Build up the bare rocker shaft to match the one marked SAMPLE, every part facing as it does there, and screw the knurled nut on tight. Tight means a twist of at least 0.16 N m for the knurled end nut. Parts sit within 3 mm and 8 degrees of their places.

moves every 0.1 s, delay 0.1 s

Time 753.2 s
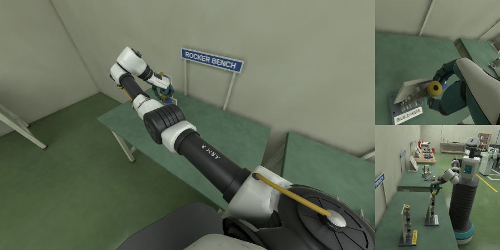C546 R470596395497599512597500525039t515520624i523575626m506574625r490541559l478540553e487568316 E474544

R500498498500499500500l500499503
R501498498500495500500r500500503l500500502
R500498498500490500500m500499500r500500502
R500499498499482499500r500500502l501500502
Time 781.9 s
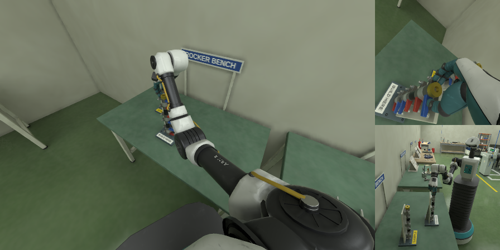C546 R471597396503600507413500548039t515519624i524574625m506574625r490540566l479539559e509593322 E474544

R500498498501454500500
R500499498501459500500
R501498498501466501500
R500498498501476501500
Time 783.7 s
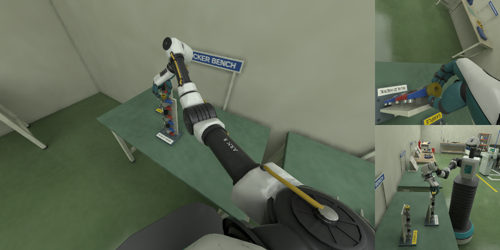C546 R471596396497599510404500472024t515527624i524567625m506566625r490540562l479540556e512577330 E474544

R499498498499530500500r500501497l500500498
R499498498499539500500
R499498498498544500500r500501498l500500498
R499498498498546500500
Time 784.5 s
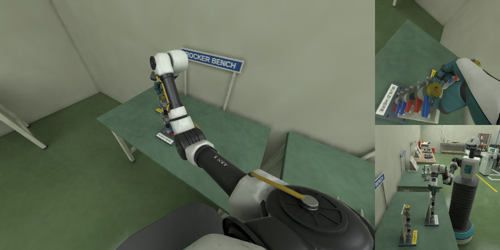C546 R471596395503600504437499577024t514527624i524567625m505566625r490541557l478541552e502597316 E474544

R500498498499548500500r499501499
R500498498499548501500
R500498498500548501500
R499498497500547501500
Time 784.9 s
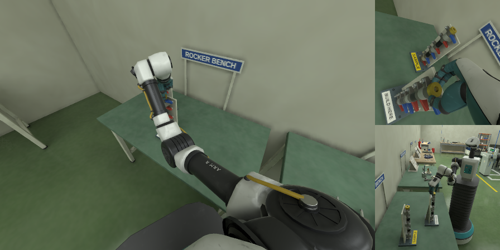C546 R471596396502600500492500600024t515527624i523567625m505566625r490542556l478541551e495595311 E474544

R499498497500547501500
R499498497500547501500
R499498497501545500500
R499498497501539500500
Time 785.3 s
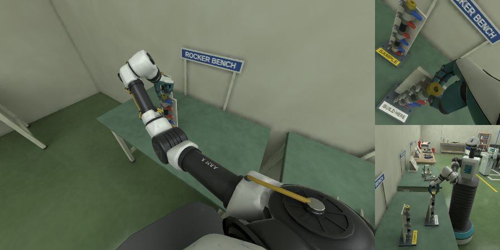C546 R471596395499600500563500578024t515527624i523567625m505566625r490542556l478541551e488582313 E474544

R499498498500531501500
R499498498500522501500
R500498497500513500500
R500498497500506500500
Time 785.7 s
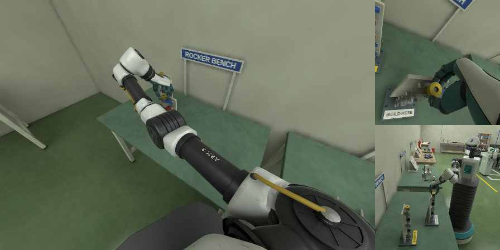C546 R471597396499600502588500547024t514527624i523567625m506566625r490542556l478541551e487570316 E474544

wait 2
Rt502515496i499492498m500492498
Rt501505499i500497499m500497499
Rt500499500i500501500m500501500
Rt500497500i500503500m500503500
Rt500495500i499505500m500505500
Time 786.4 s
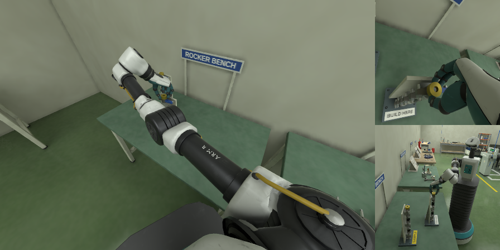C546 R471596395499600501590500544027t515526624i524568625m506568625r490542556l478541551e487570316 E474544

Rt500494500i500506500m500507500r500500503l500499502
Ri500504500m500505500r500499504l501498505
Ri500501500r500500505l500499504
Rr500500504
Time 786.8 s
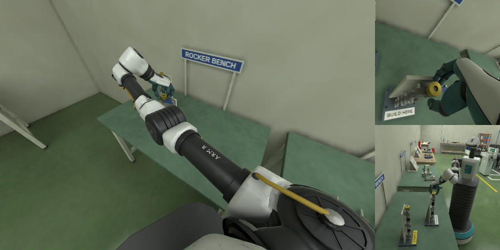C546 R471596395499600501590500544038t514521624i524574625m506574625r490542559l478540553e487570316 E474544

R500498498500496500500r500500503l500500502
R500498498500491500500t501500500
R499499498500483500500r500500502
R500498498500476500500l500500502
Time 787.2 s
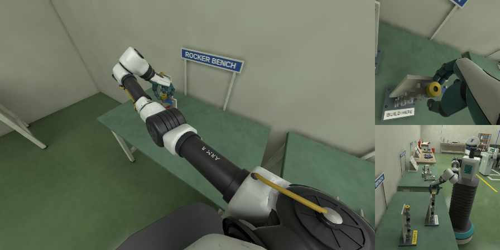C546 R471596395499600501585500552039t515520624i523574625m506574625r490542563l478540557e487575315 E474544

R501499498500468499500
R501499498500462499500r500499501
R500499499500459499500l501500501
R500498499500460500500r500499501
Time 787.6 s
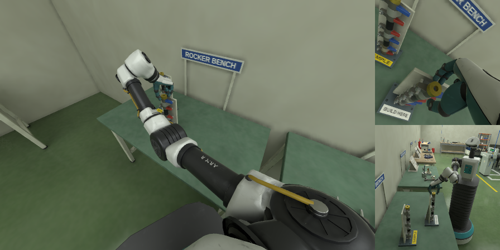C546 R471597395499600500551500586039t515520624i523574625m506574625r490541565l478540559e490589311 E474544

R500498499500464500500r500499501
R500498499501471499500l500499500
R500499499501480499500
R500499498500487500500t500504500i500495500m501495500
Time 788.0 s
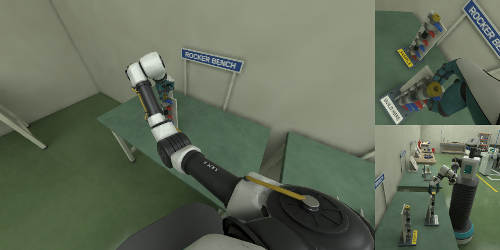C546 R471596396500600501507499600039t515520624i523574625m506574625r490540566l478539559e493595311 E474544

hold
R500498498500498500500t500504500i500495500m500495500
Rt500504500i501500500m500495500
Rm500495500
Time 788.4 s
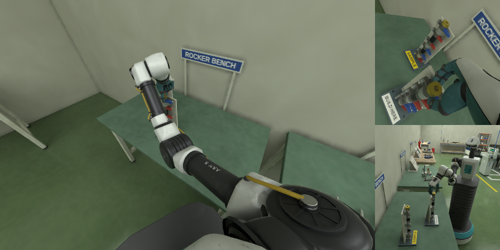C546 R471597395500600500498500600031t515524624i523570626m506569625r490540566l478539559e494595311 E474544

Rt500503500m500498500
Rt500503500m500500499
Rt500504500i499500500
Rt500499500i499499500m500498499
R499498499t500508498i499494499m500493498r500500499l501501499
Rt501516495i499490498m499489497r500500497l501501497
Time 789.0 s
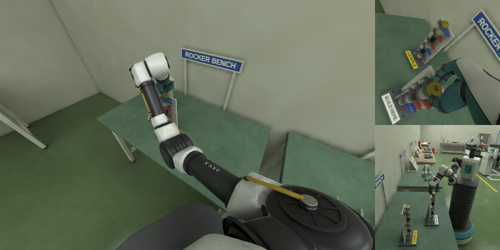C546 R471597395500600500498500600027t515527624i523570625m506568625r490540566l478539559e494595311 E474544

Rt502523493i499488497m499487496
R500498498500501500500t503523492r500500497
R500498498500506500500t503524492i499488497m500488495r500500497l501500498
R499498498500513500500t503524492m500487495l501501498
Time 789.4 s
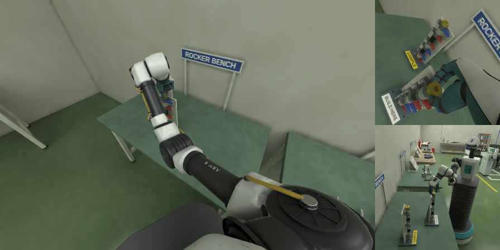C546 R471597395500600500502500600023t515529624i524568625m506566625r490540562l479540556e494595311 E474544

R499498498500520500500t504527490i498486496m500485494r500500497l500500498
R499498498500526500500t505530488i497486495m499484493r500501497l500500498
R499498498500529500500t507531488m499483493l500500498
R499498498500530500500i497486496r500501498l500501498
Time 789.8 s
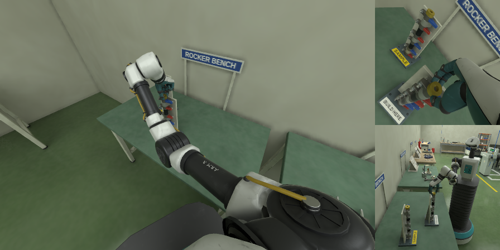C546 R471597395499600500530500595022t511529623i524567625m506566625r490540559l479540554e491593310 E474544

R500497498500529500500t510530488r500501498l500501498
R500497498500527499500
R500498498500522499500t513530488r500501499l500501499
R500498498500515500500
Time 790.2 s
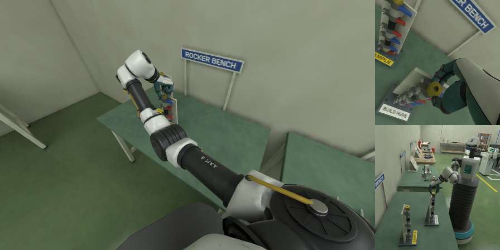C546 R471597395500600500567500575021t508530623i524567625m506566625r490542557l478541551e488583312 E474544

R500497498500508501500t515530488i497486495r499501499
R500498498500504500500
Rt516530487i497485495r500501499
hold
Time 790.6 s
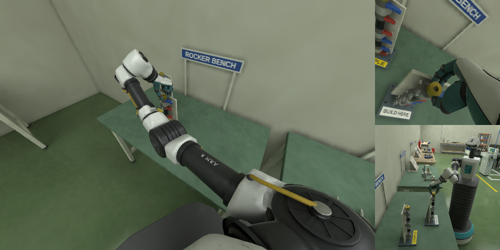C546 R471597395500600500572500570021t509530623i525567625m506565625r490543556l478542551e488581313 E474544

Rt517531487
R500497498500504500500
R499497498500507500500
R499498498500508500500t518531487
R498498499500507501500
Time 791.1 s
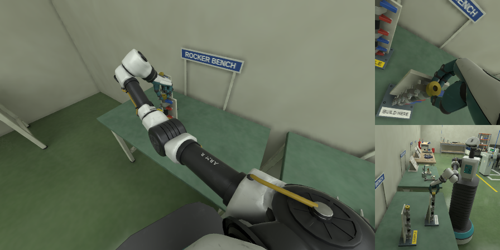C546 R471597395501600500575500566020t511530623i524567625m506563624r490543556l478542551e488580314 E474544

Ri497483495m499489495
R497497501501502500500
R497497501501501500500
hold
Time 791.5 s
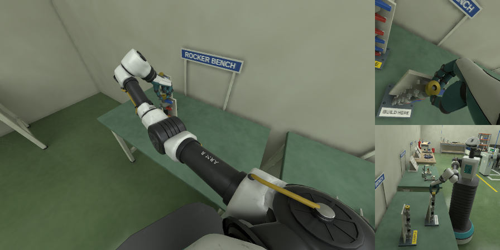C546 R471597395500600500578500562019t512530623i524568625m505561624r490543556l478542551e487578315 E474544

Rt513523492i497486496m501493497
Rt505508498i499495499m500498499
Rt500499500i500501500m500501500
Rt500497500i501503500m500503500
Rt501496500i500505500m500505500
Rt503491500i500509500m501510500r500498504l501498502
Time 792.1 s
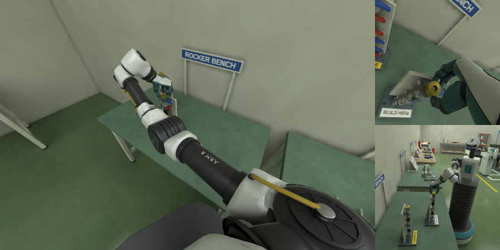C546 R471597395500600500579500562024t511527624i524570625m505564624r490543556l478542551e487578315 E474544

Rt504491500i500504500m501511500r500499504l501497503
Rt503495501i499500500m502509501r500498507l500498506
Ri500497500m501502501l500499504
R500499498500496500500t500501500r500500504
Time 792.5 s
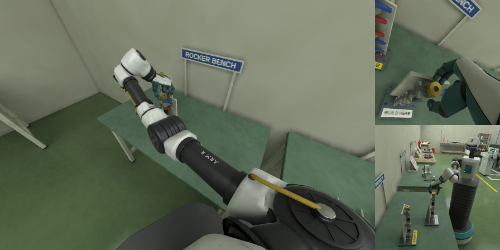C546 R471597395500600500579500562042t515518624i524576625m506575625r490541560l479539554e488578314 E474544

R500499499500491500500t500501500r500500502l501500502
R500499499500483500500m500499500r500500502
R500498499500478500500
R500498498500476500500r500500502l500500502
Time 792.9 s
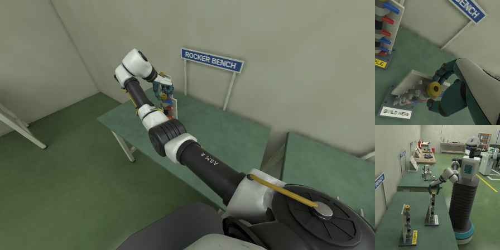C546 R471597395500600500570500571039t515519624i524574625m506574625r490541564l479539558e488582313 E474544

R499498498501478500500
R499498499501483500500
R499498499500489499500t500505500i500495500m500495500
R500498499500494500500
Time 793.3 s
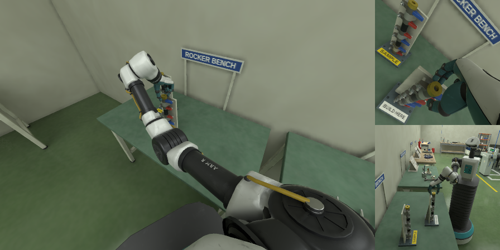C546 R471596396500600501543500590039t515520624i524573625m506574625r490541566l479539560e490589311 E474544

R500499498500498500500t500505500i500494500m500495500
Rt500504500i500494500m500495500
Rt500504500i500499500m500495500
Rt500504500m500494500
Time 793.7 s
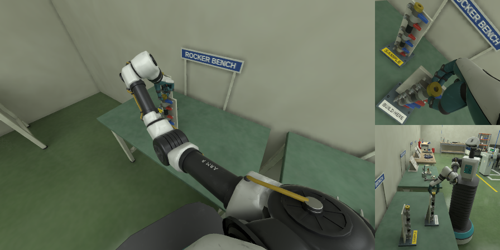C546 R471597396500600500540500591028t515525624i524568626m506568626r490541566l479539560e490590311 E474544

Rt501507498i499494498m500497498r500500499l500500499
Rt502518495i498488497m499492496r500500497l500500498
R499498498500501500500t502523492i498485496m499489495l501500497
R499498498500506500500r500500497
R499498498500512500500t503522493m500488496r500500497l501501497
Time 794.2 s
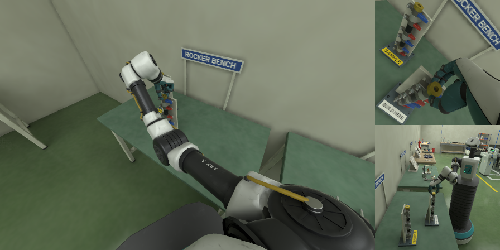C546 R471597395500600500542500591024t514528624i524567625m506566625r490541564l479539557e490589311 E474544

R499498498500520500500i498486496
R499498498500524500500t505523492i497485496m500487495r500500497l500500498
R499498498500520500500t507527490i497484495m500486494r500500497l500500498
R500498498500514500500t510530488i496483494m499484493l500500498
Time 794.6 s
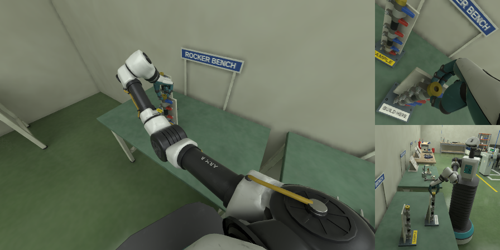C546 R471597395500600500562500578023t510528624i525566625m506566625r490541561l479540555e488584312 E474544

R500498497500508500500t512531488i496483494m499483493r500501497l500501498
Rl500501498
hold
Rt512531487m499482492r499501499l500501499
